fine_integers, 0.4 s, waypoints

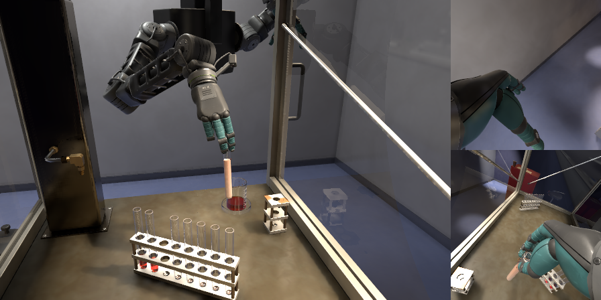R 683 -421 260, 11 19 -98, 84 -54 -1, 9, tips 15 34 124, 24 56 125, 6 59 125, -10 42 58. L 364 148 445, 1 -12 -99, -67 -74 9, 96, tips 15 12 123, 21 -106 124, 4 -106 125, -13 -107 122. Camera 1180 -842 501, -71 60 -36, 64 77 0
68316,-42146,26017,-26427,-14512,-2920,897,1492,3354,12383,2366,5626,12529,640,5876,12501,-992,4168,5757,36434,14788,44477,28269,-10863,768,9600,1503,1196,12310,2112,-10563,12424,395,-10617,12530,-1256,-10692,12153

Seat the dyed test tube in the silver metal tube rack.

66199,-52133,25706,-29136,-9091,-3240,0,1590,3913,12289,2297,5273,12385,630,5583,12382,-990,4094,5804,36422,14783,44477,28272,-10871,766,9600,1501,1195,12310,2112,-10562,12425,395,-10616,12531,-1258,-10692,12153
